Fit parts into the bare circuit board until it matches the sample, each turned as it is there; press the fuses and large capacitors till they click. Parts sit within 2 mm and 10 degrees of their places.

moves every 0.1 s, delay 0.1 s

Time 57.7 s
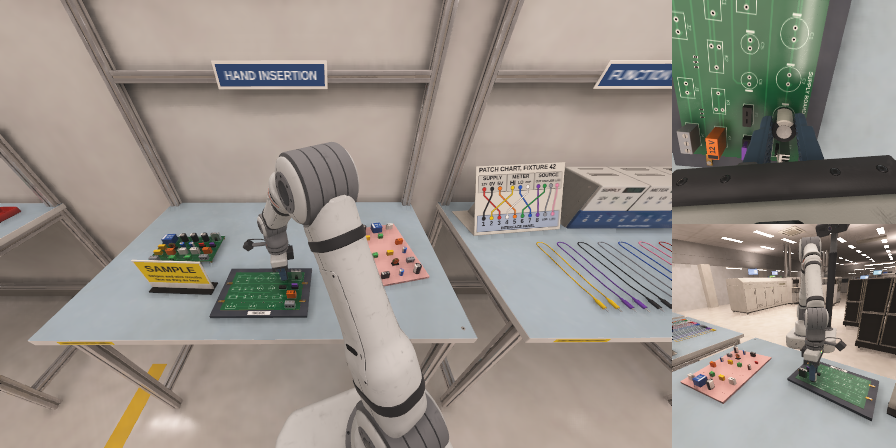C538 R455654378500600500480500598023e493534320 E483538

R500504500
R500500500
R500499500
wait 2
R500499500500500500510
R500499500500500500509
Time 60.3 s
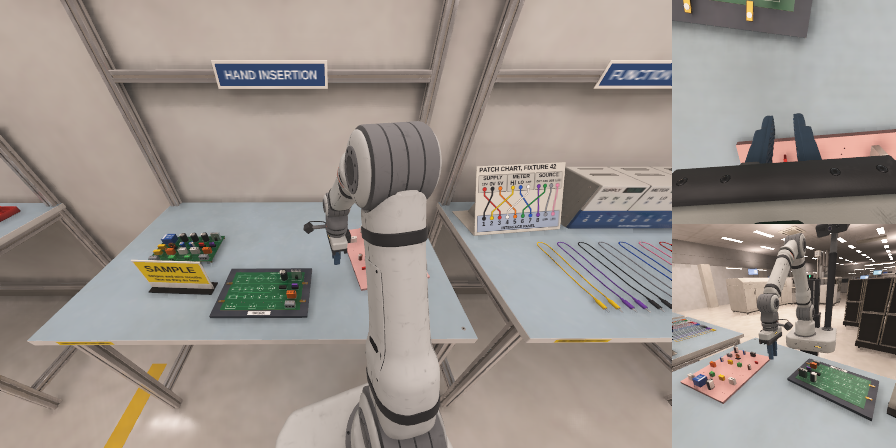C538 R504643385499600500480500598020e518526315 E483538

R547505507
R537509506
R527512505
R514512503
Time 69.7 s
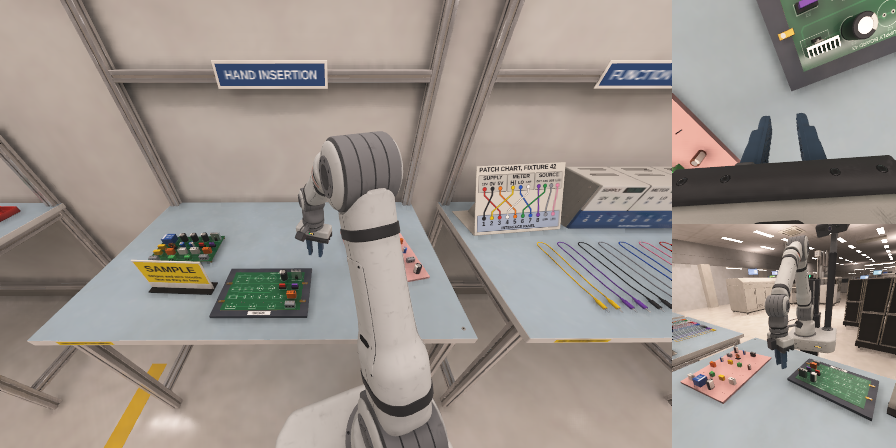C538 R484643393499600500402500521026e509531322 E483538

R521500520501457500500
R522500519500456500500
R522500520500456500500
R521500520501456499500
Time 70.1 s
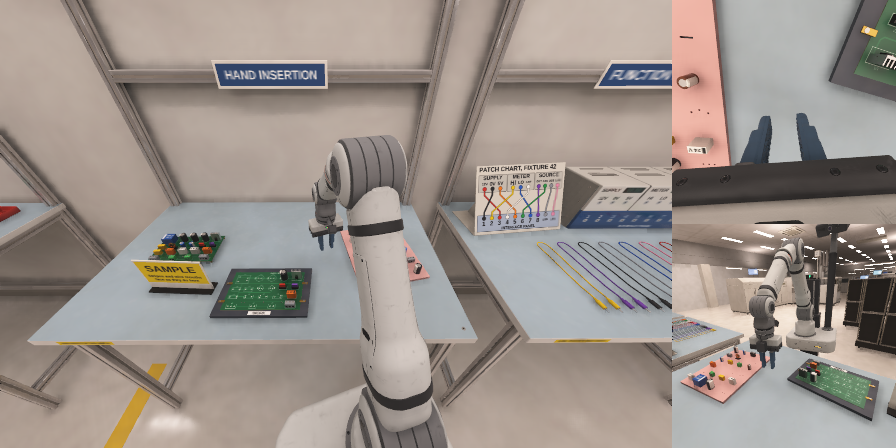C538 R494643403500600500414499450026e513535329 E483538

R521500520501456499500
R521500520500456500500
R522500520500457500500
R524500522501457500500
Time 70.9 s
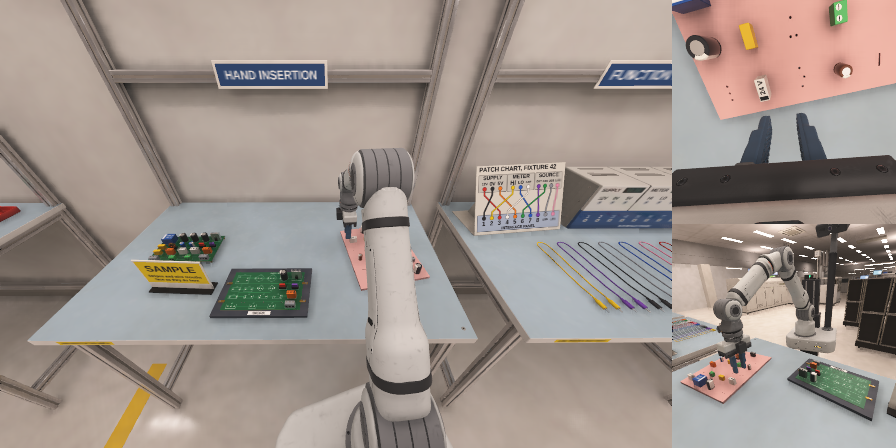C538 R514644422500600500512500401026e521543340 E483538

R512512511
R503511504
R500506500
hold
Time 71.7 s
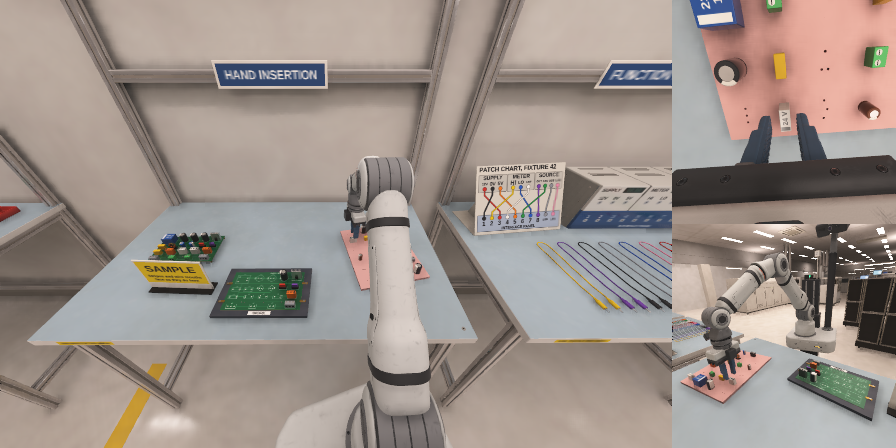C538 R520650427500600500520500402026e523548346 E483538

R496514498
R498513499
R500510500
R500506500
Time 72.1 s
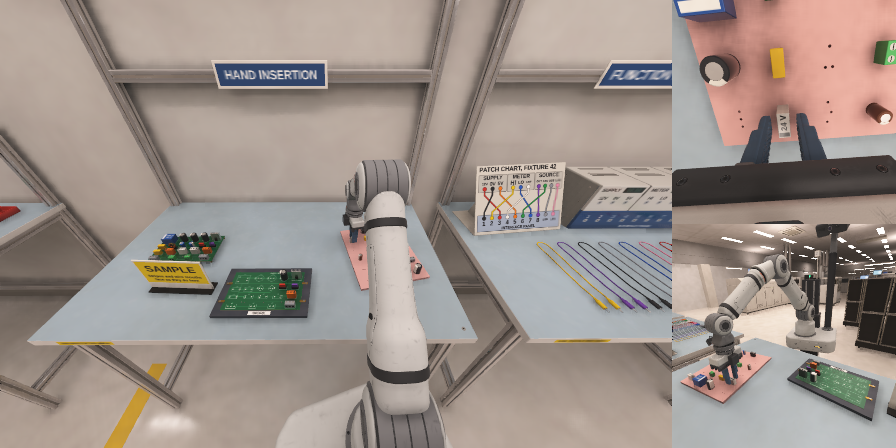C538 R519656427500600500520500402026e522550347 E483538

R500503499
hold
hold
R500499500501500500473
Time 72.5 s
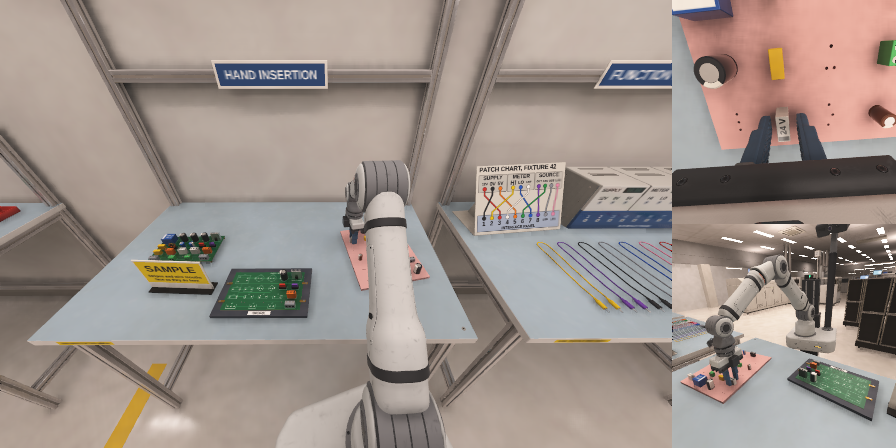C538 R519657426500600500520500402026e522551348 E483538

hold
hold
hold
hold
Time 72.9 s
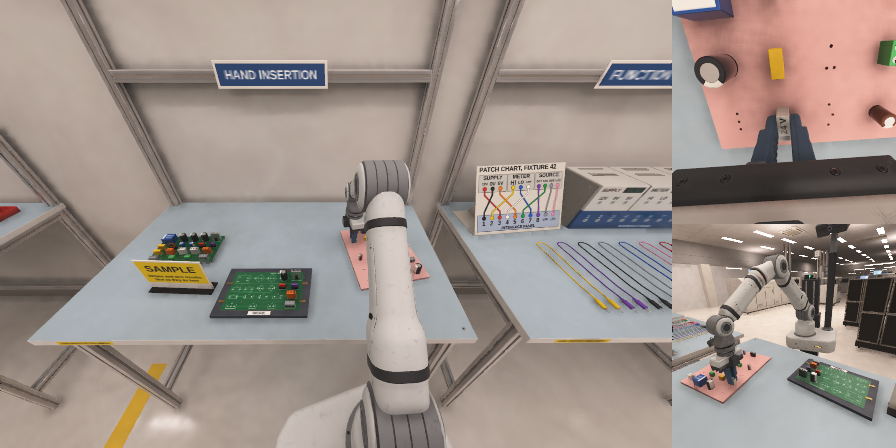C538 R519656426500600500520500402012e522550347 E483538

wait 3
R500495500
R500488500
R497475496
R491465491
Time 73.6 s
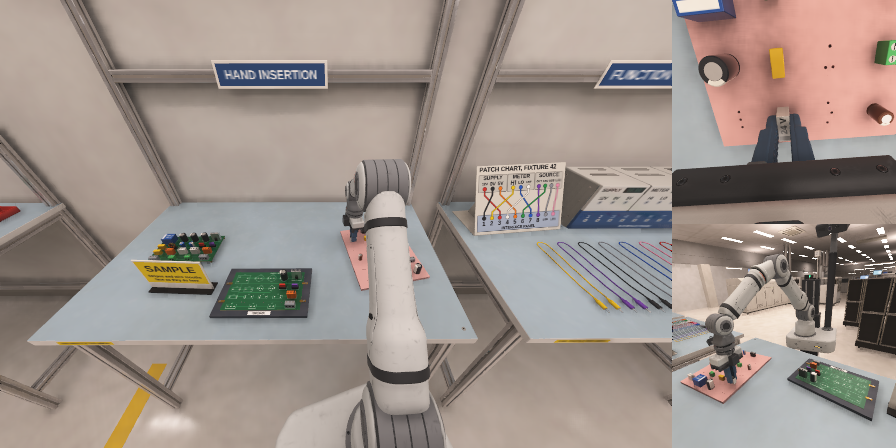C538 R519654426500600500520500402011e522549346 E483538

R481465480499506500500
R472473471499514500500
R469484468500525500500
R471492470500535500500
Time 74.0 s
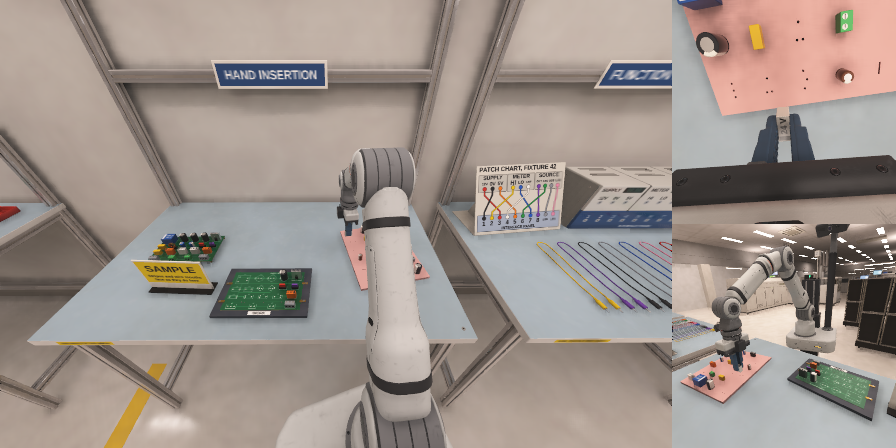C538 R511641419500600500510500400011e519540337 E483538

R475498474499541501500
R478499477499542501500
R479500478500542501500
R479500478500542500500
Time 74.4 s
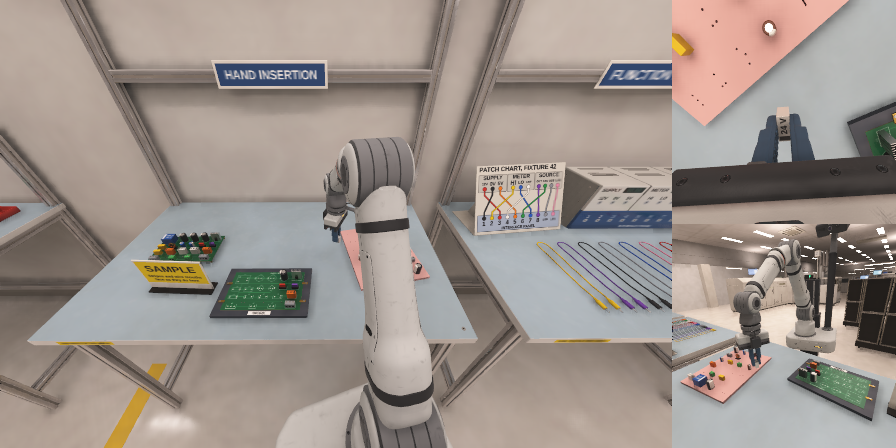C538 R499639406500600500447500415011e514533327 E483538

R479500479499541500500
R480499479499541501500
R480499479500542501500
R480499478500542500500
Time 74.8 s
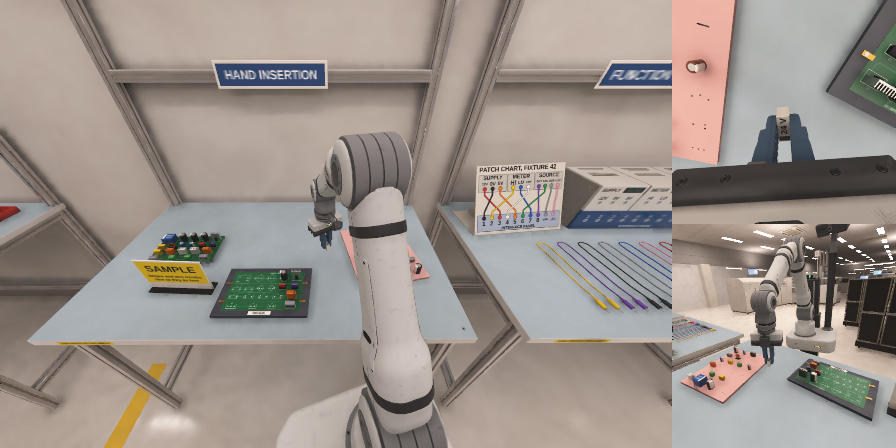C538 R491639398500600500411500454011e512531323 E483538

R479500478500542500500
R479500479500542501500
R480500479500542501500
R480499479499542501500
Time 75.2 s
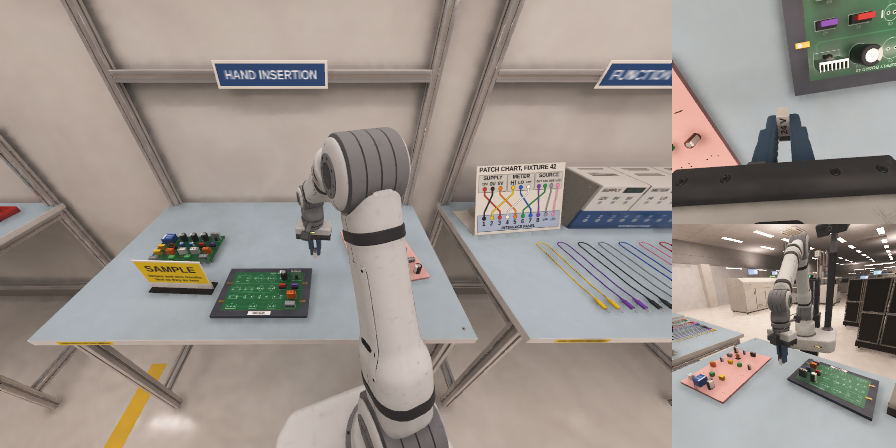C538 R482639388500600500401500516011e509528317 E483538

R479499479499542500500
R479500478500541500500
R479500478500541500500
R479500477500542501500
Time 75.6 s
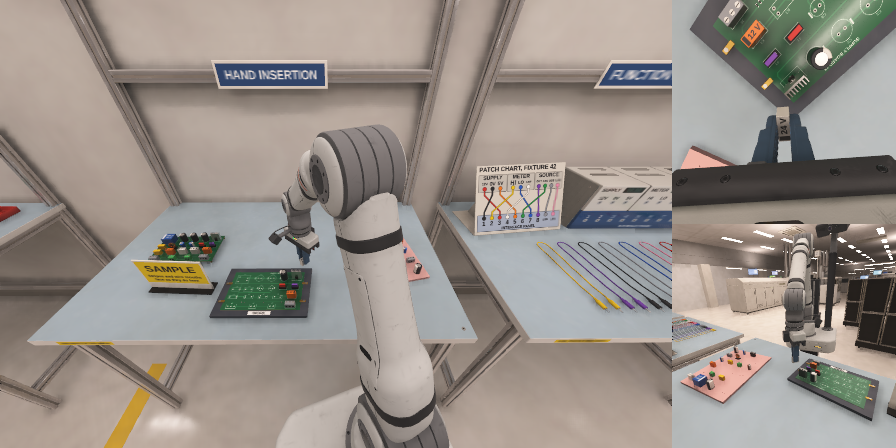C538 R473639379501600500429500571011e506527312 E483538

R476501475500542501500
R472502472500540500500
R470506469500530500500
R471512469500518501500
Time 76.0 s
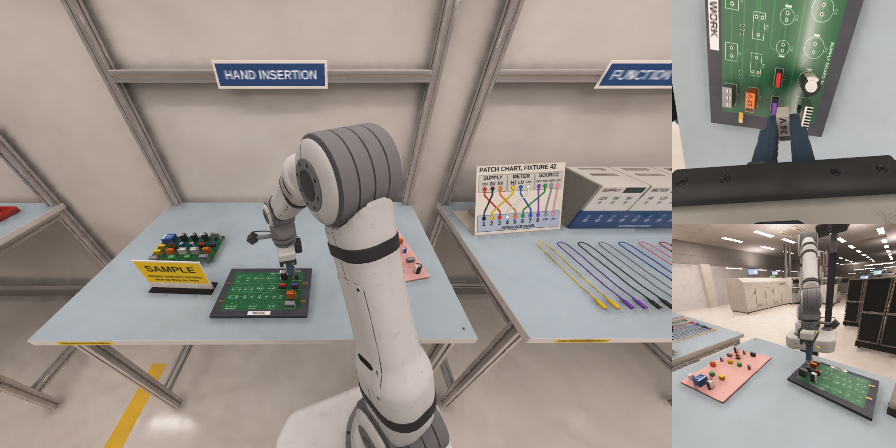C538 R462639368501600500483500599011e503525307 E483538

R479519478499509501500
R488522487
R495519495
R499513499
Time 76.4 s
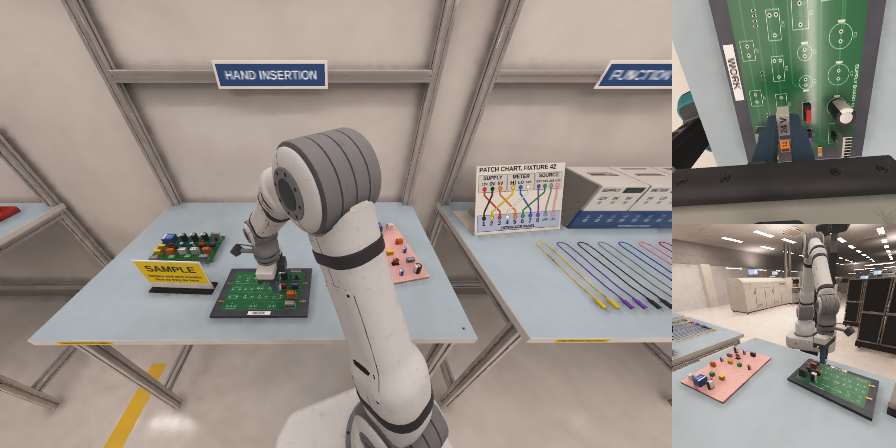C538 R453647359500600500501500600011e497527306 E483538

R501506500
hold
hold
hold
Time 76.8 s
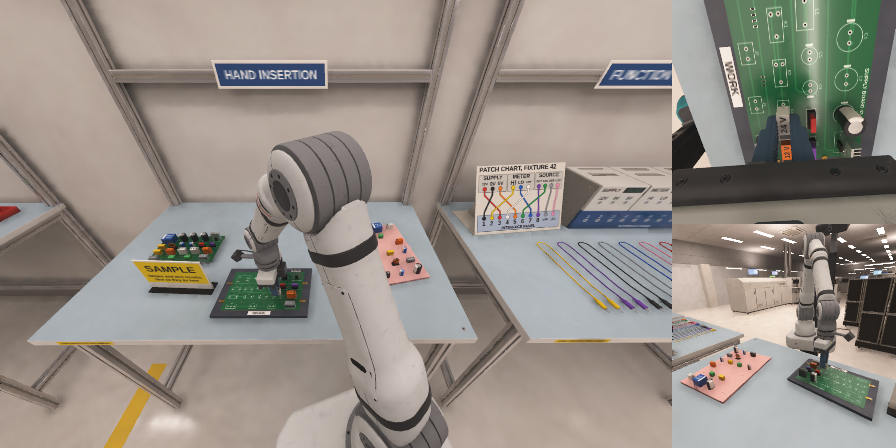C538 R453650358500600500501500600011e496528308 E483538

R500503500
R500506500
R500508500
R500507500
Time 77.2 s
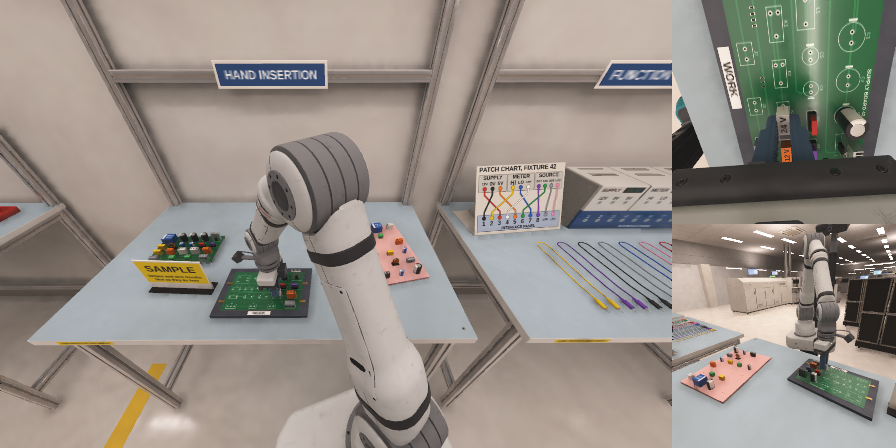C538 R453653358500600500501500600011e495529309 E483538

R500507500501500500500
R500507500
hold
hold
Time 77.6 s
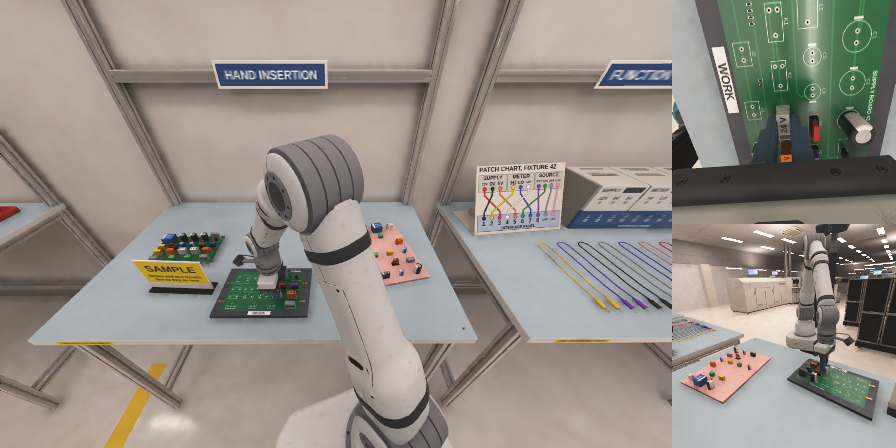C538 R453655358500600500501500600011e494529310 E483538

R500502500500500500510
R500502500500500500508
hold
hold
hold
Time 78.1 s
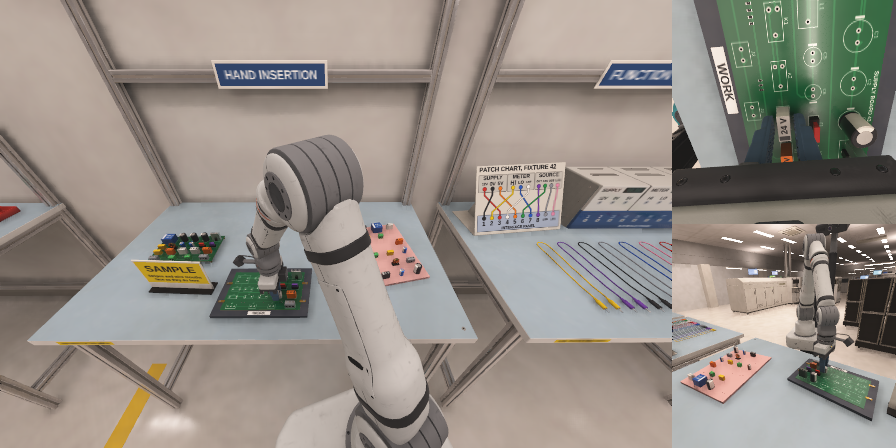C538 R453656358500600500501500600019e494529310 E483538

hold
R500499500
hold
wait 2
R500488500
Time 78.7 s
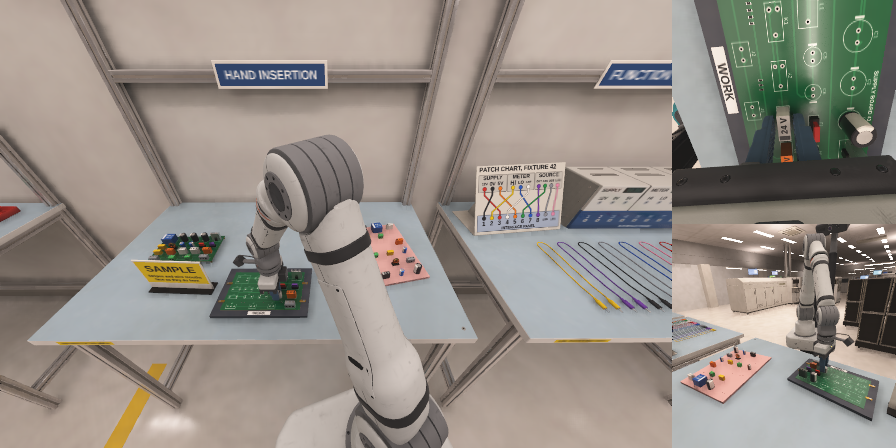C538 R453655358500600500501500600019e494529310 E483538

R503477501
R517472508
R532475517500499500508
R542484523
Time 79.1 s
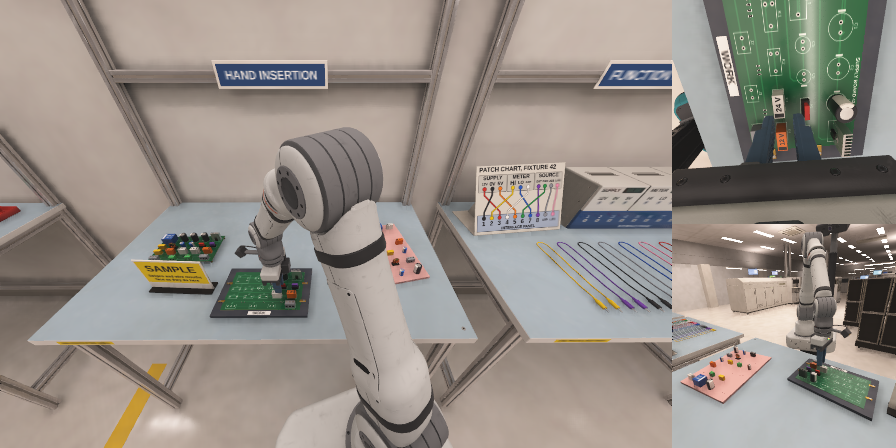C538 R458646361500600501500499600019e498526307 E483538

R547492525500498499500
R548498526500496499500
R549500526500496499500
R549500526500496499500
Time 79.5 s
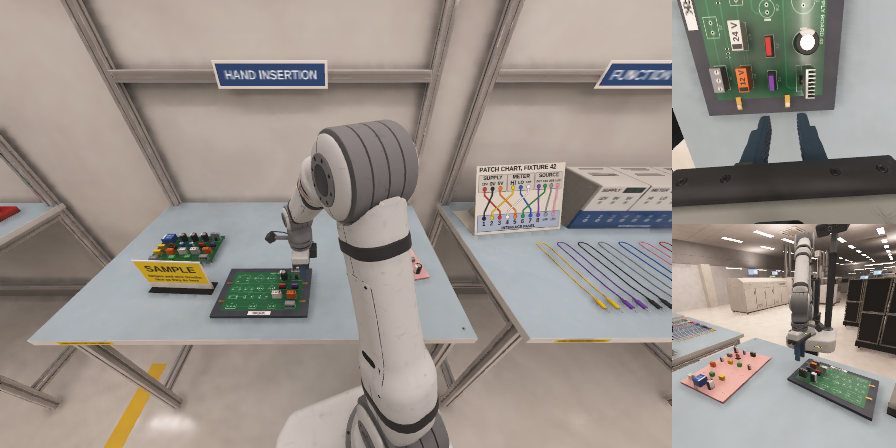C538 R478643371500600500496500600027e507524308 E483538

R549500526500495500500
R549501526500495500500
R549501526500495499500
R548500526500495499500
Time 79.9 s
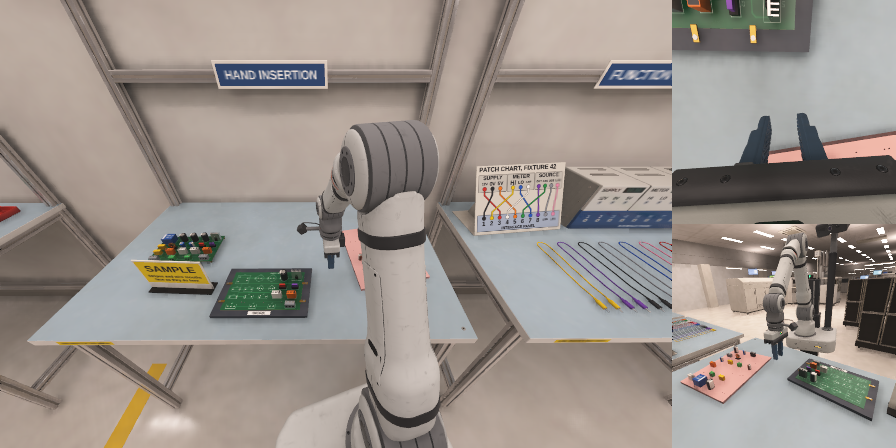C538 R501643384499600500488500599027e517526314 E483538

R548500526500496499500
R549500526501496499500
R548501526501496499500
R546502524500497499500
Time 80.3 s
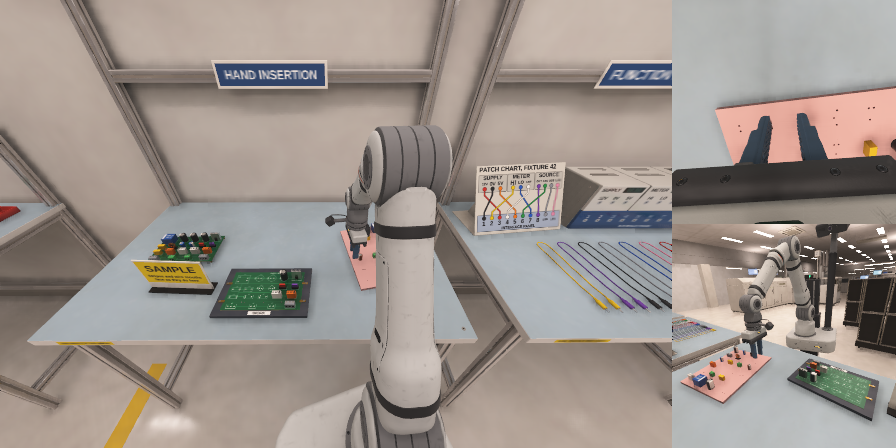C538 R522643395500600500482500598027e525529322 E483538

R542504523500498500500
R534508518
R526511513
R514511507
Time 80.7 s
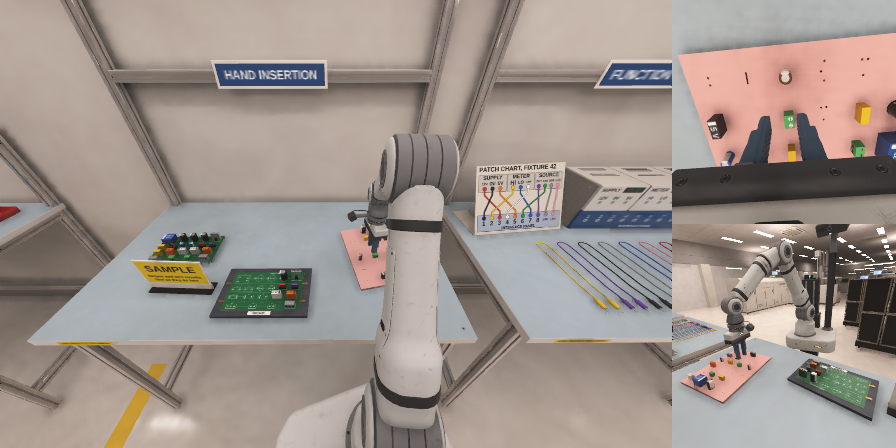C538 R536645403499600500480500598027e530533327 E483538

R504510502
R500506500
hold
hold
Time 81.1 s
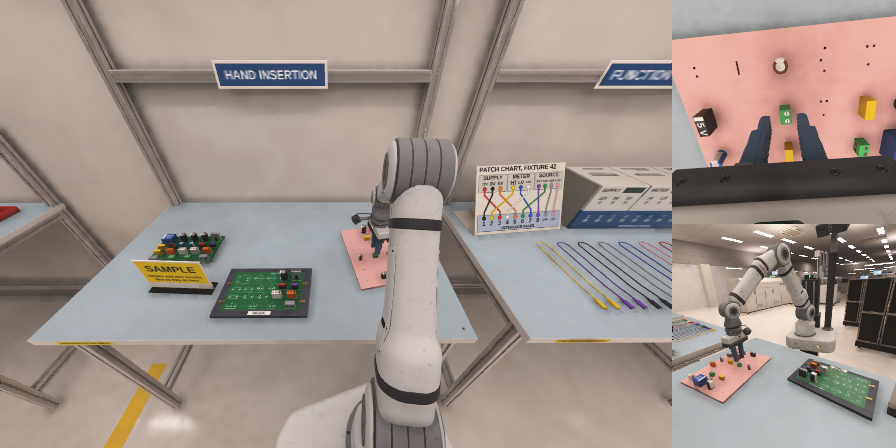C538 R538649404500600500480500598027e532535330 E483538

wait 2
R502507501
R503514502
R503517501
R501515500
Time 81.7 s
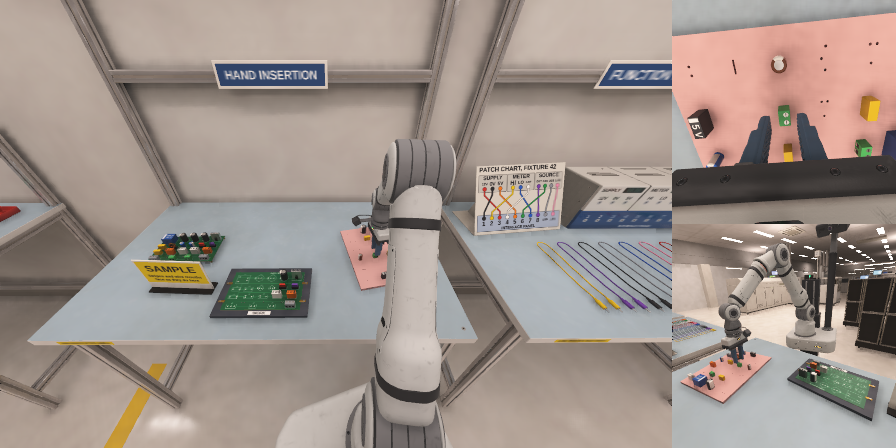C538 R539653404500600500480500598027e532537333 E483538

R500511499
R500508500
R500504500
hold
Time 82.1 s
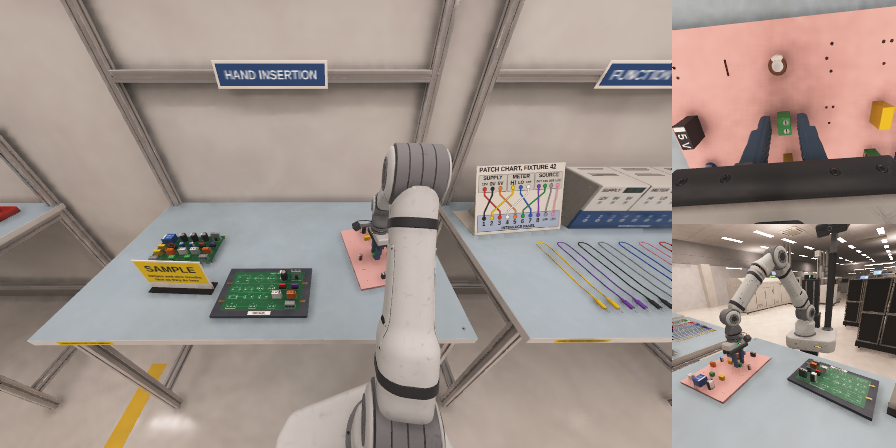C538 R539657404500600500480500598027e533539335 E483538

R500499499500500499472
hold
R499500500500500500500
hold
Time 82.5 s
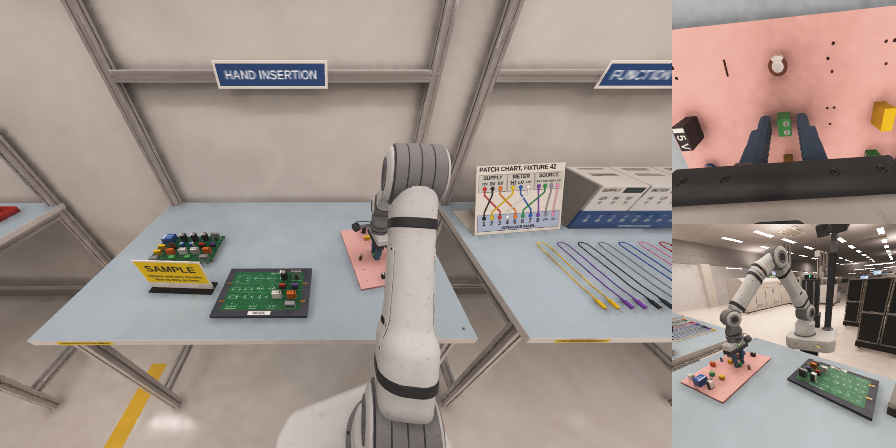C538 R539657404500600500480500598027e532539335 E483538

R500500500
hold
hold
hold
R500495500
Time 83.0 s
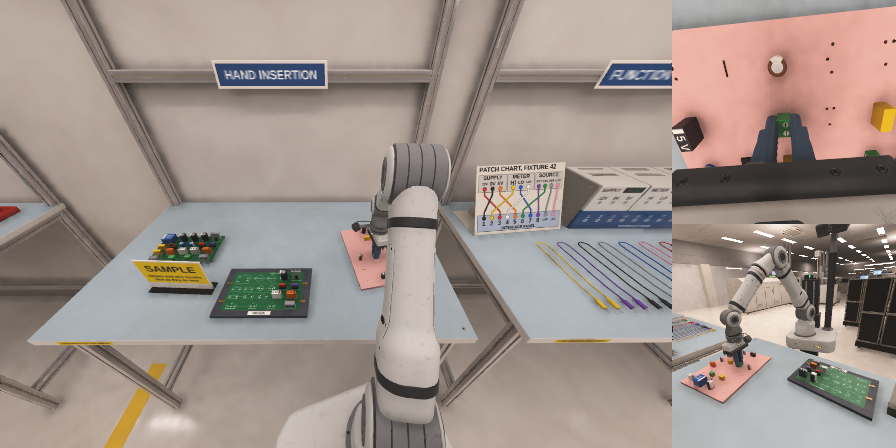C538 R539657404500600500480500598012e532539335 E483538

R500488500
R496476498
R490466494
R478465486
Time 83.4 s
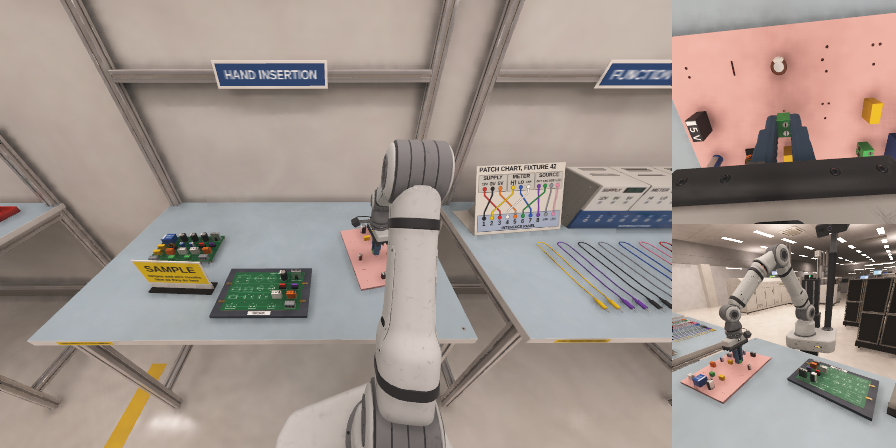C538 R537648403500600500480500598012e531534329 E483538

R466472479
R458483475500501500500
R455492473500503501500
R455497472499504501500
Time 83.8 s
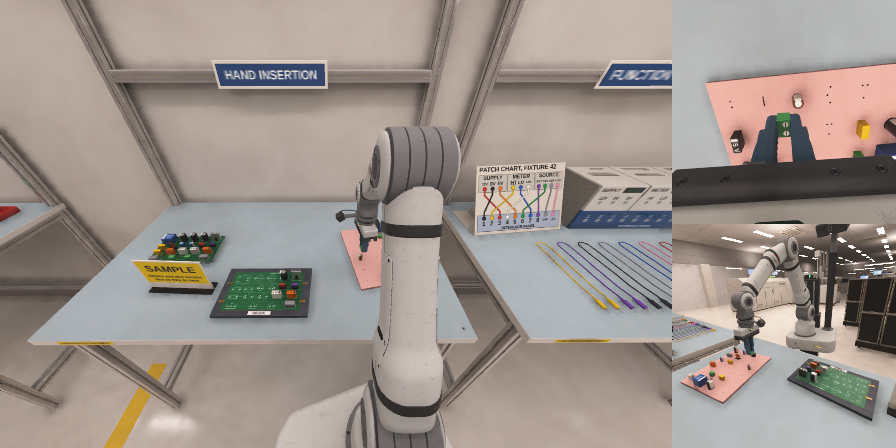C538 R523640395501600501482499598012e526528320 E483538

R455499473499504500500
R454500473500504500500
R454500472500504501500
R455500472500504501500
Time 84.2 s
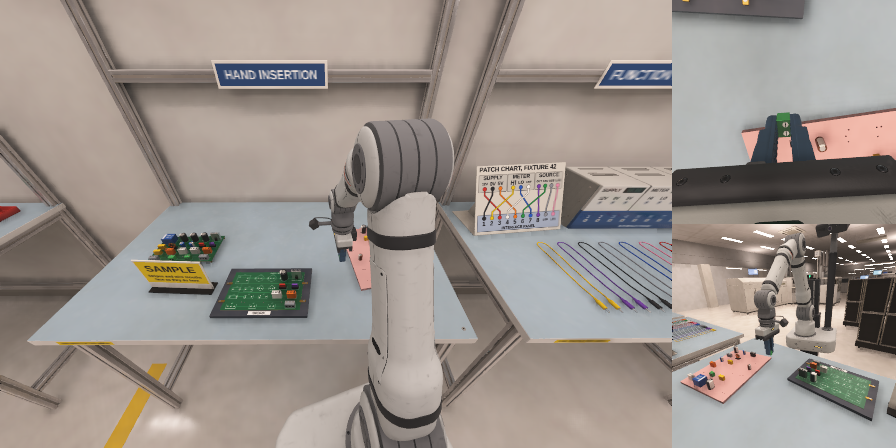C538 R503640382501600500488500599012e519525312 E483538

R455500473500504501500
R454500472499504501500
R454499472499504501500
R454500472500504500500
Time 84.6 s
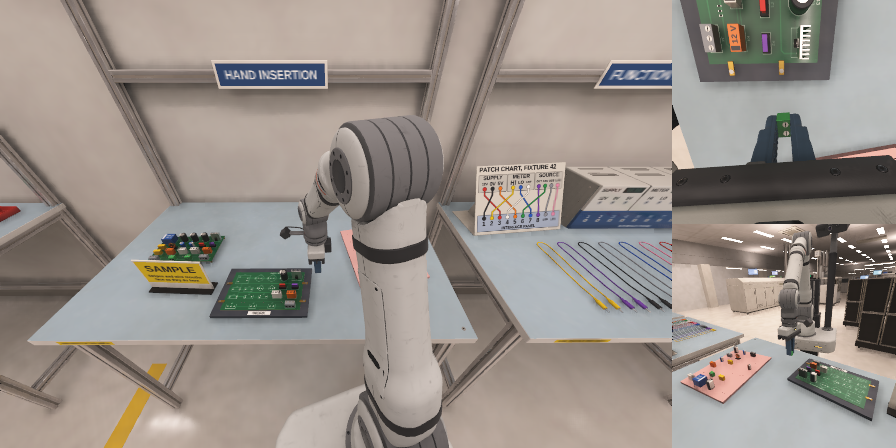C538 R484640371500600500494500600012e512523306 E483538

R454500472500504500500
R454501472499503501500
R455503473499503501500
R457508475
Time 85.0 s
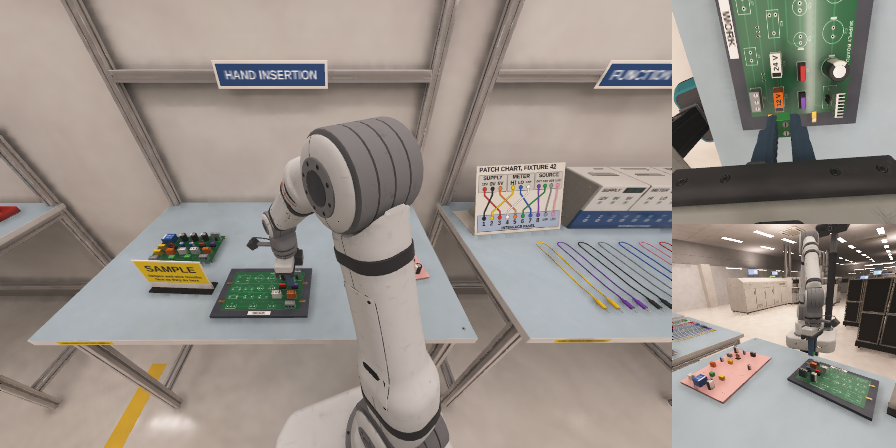C538 R464640358501600500499500600012e506522301 E483538

R462513478
R474519485
R487522492
R495519497
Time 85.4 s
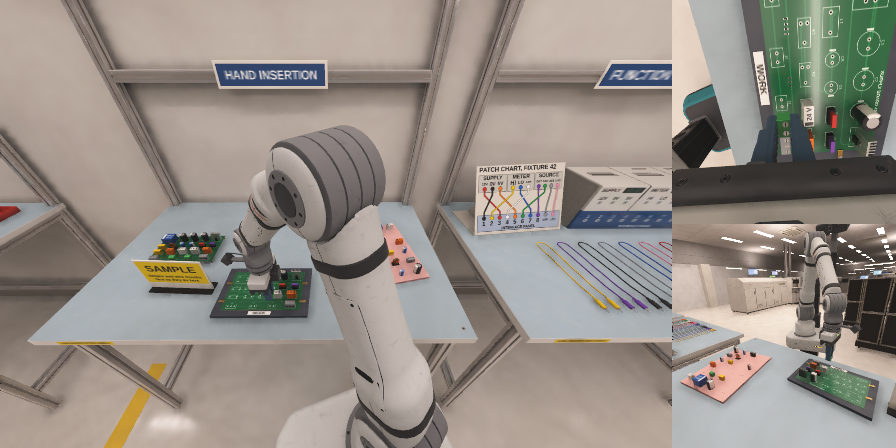C538 R450647350501600500500500600012e498525301 E483538

R498512499
R500506500
hold
hold
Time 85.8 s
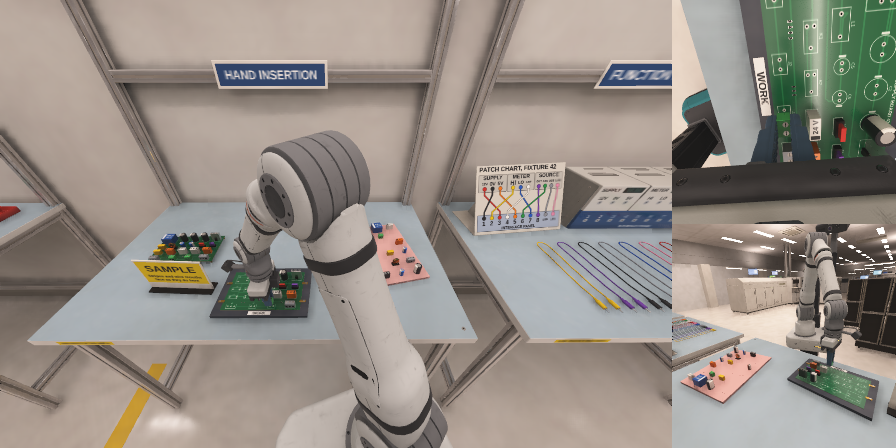C538 R450651350500600500500500600012e494527304 E483538

hold
R500504500
R500508500
R500509500
R501507500
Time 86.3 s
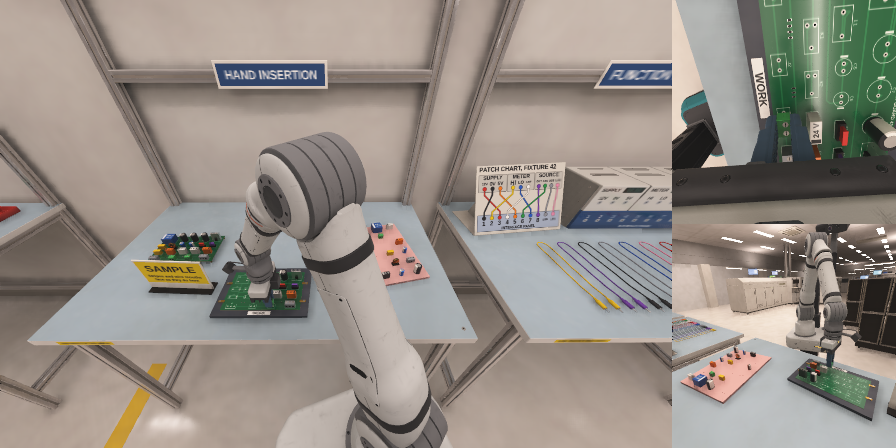C538 R450653350500600500500500600012e494527305 E483538

R501507500
R500507500
R500505500
hold
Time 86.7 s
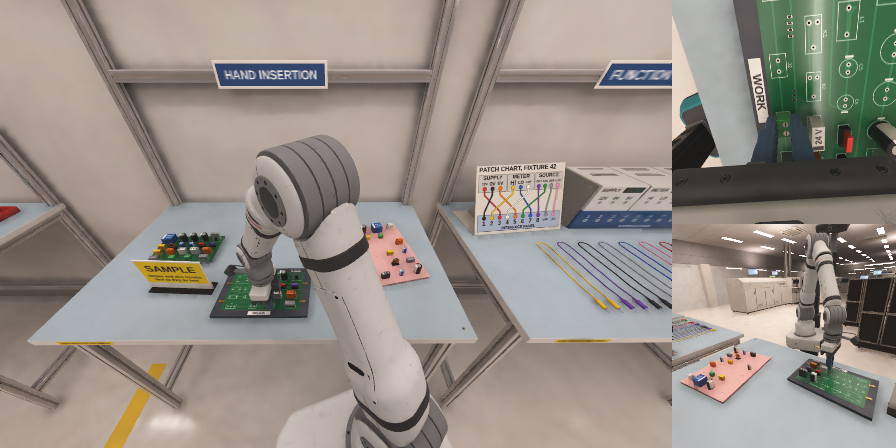C538 R450656350500600500500500600012e492528307 E483538

hold
R500502500500500500510
R500502500500500500508
hold
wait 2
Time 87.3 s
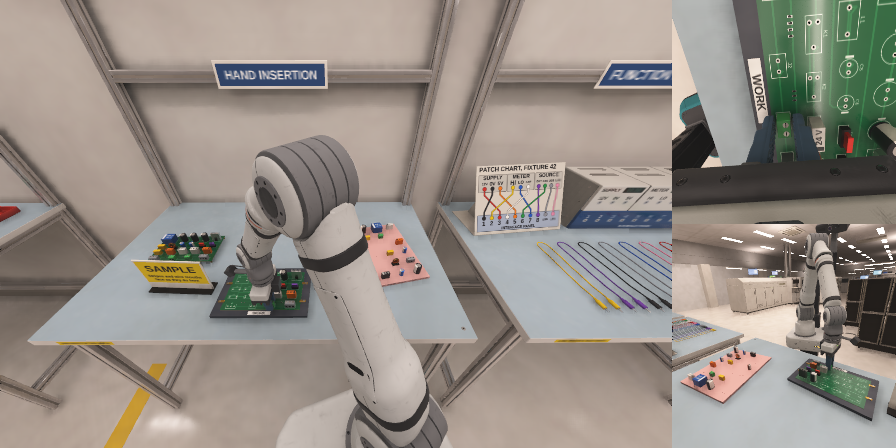C538 R450657350500600500500500600020e492529307 E483538

hold
R500499500
hold
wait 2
R500488500
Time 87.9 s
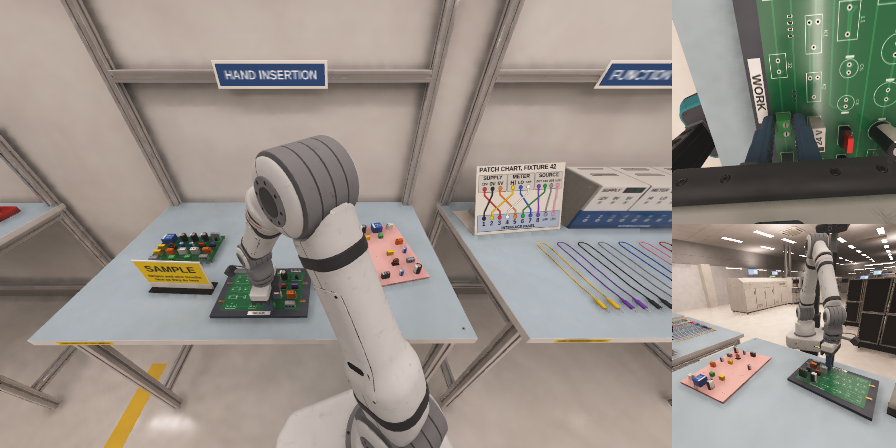C538 R450657350500600500500500600020e492529307 E483538

R503477501
R517471504501499500500
R533472509500495500509
R544480513500485500500
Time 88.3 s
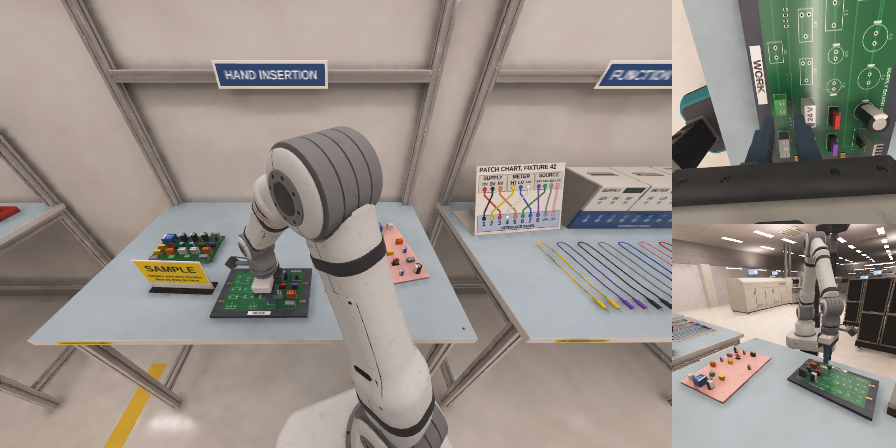C538 R455647351500600501499499600020e497525303 E483538

R548490515500475500500
R545497514500466499500
R541499513500460499500
R537500511500458499500
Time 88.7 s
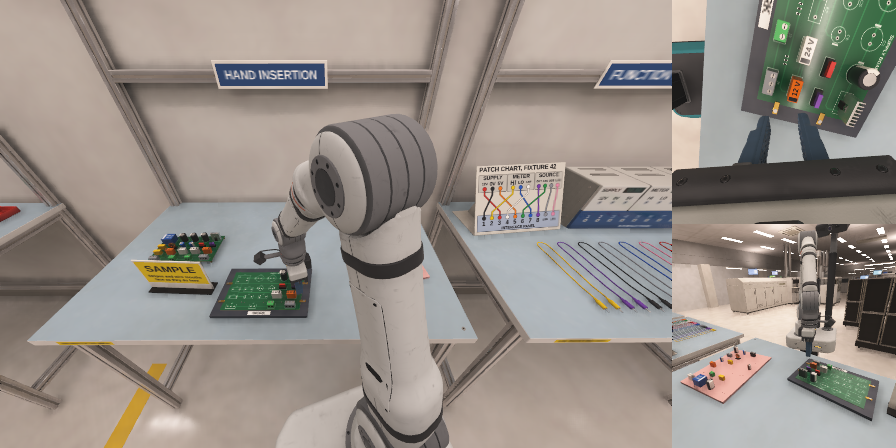C538 R474643357500600500459500591029e508521299 E483538

R535500510500459499500
R534500510500459499500
R534500510501458500500
R534500510501458500500
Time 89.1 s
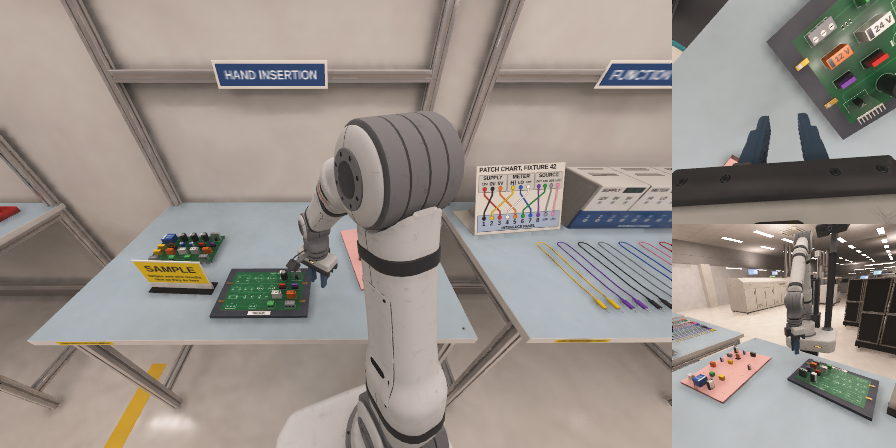C538 R489643361500600500413500550029e514521300 E483538

R534500510500458499500
R533500510500458499500
R533500510500458499500
R534500510501458499500
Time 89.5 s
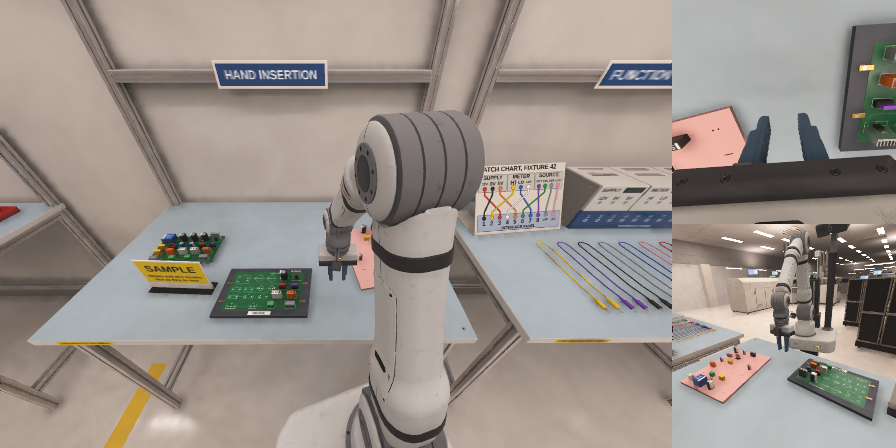C538 R504643366499600500401499489029e519520301 E483538

R534500510501458499500
R534500510500459499500
R534499510500459499500
R533500510500458499500
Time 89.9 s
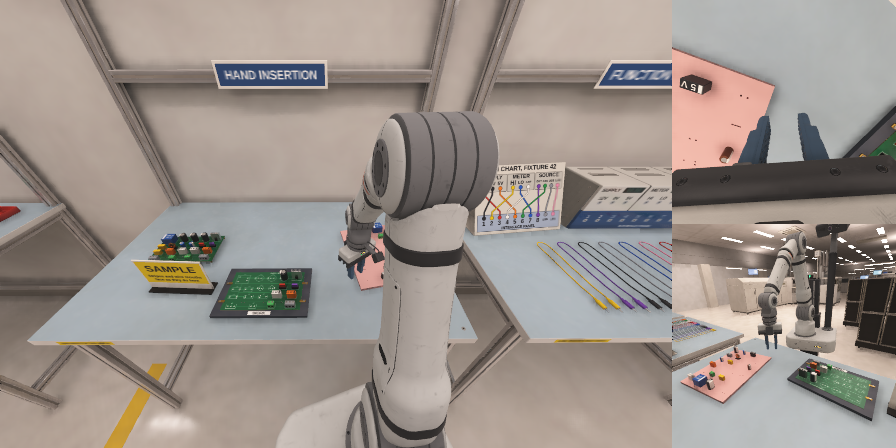C538 R520643371500600500431500428029e524521303 E483538

R533500510500458499500
R534500510500458499500
R535500510500458500500
R538500511501459500500
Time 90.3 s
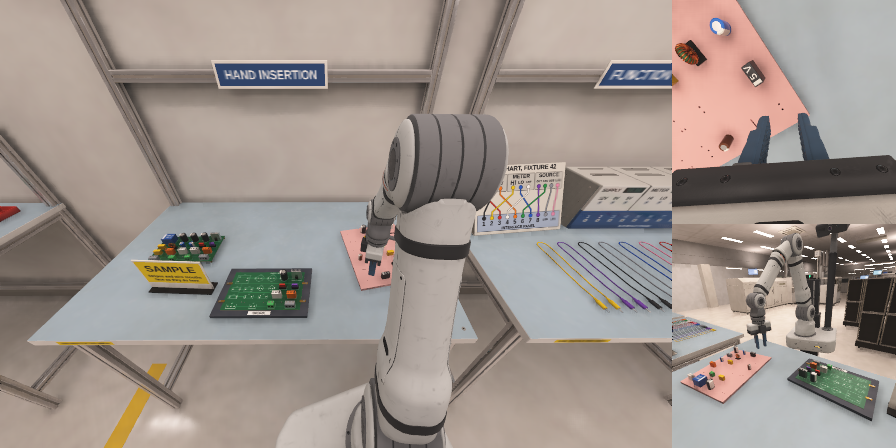C538 R535643375499600500487500401029e529522307 E483538

R541501512501460499500
R544502513500467499500
R544504513500477499500
R537508511500488499500
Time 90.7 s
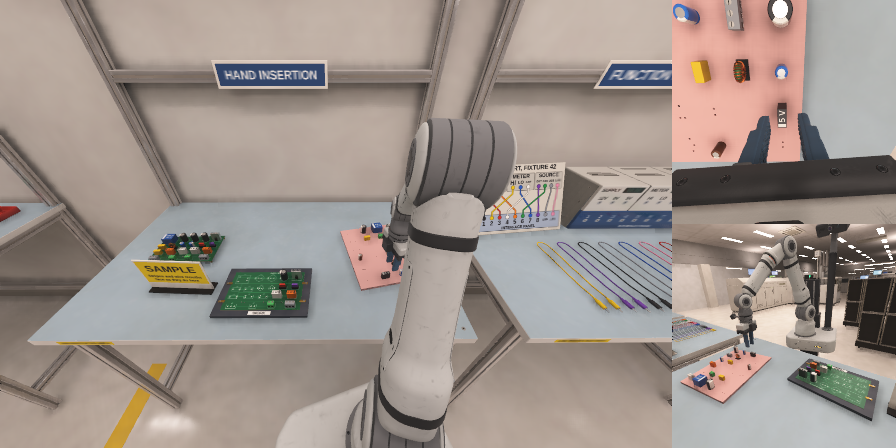C538 R551644380499600500532500405029e534524311 E483538

R526511507500495499500
R514511504
R505510501
R500506500
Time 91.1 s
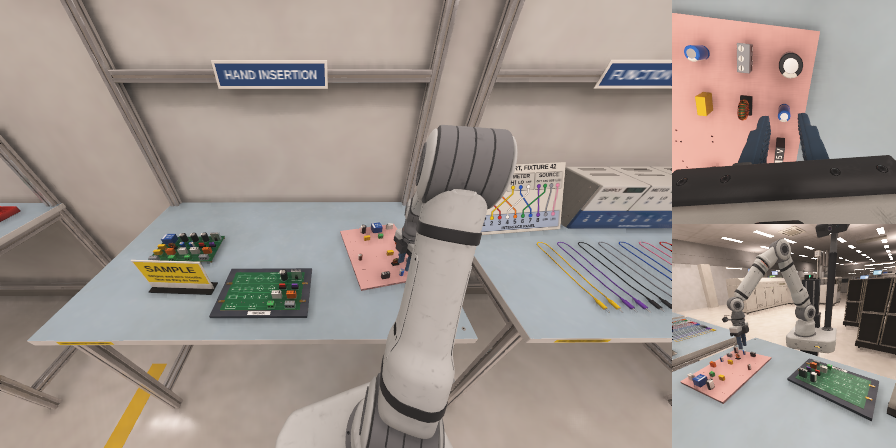C538 R561648382500600500539500408029e540528317 E483538

hold
hold
hold
R498506499
R497512498
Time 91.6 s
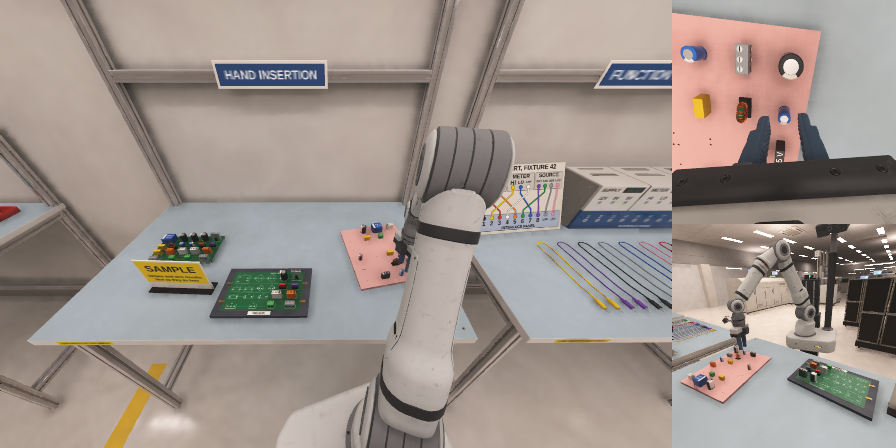C538 R561649383500600500539500408029e540528318 E483538

R498515499
R500514500
R500511500
R500507500
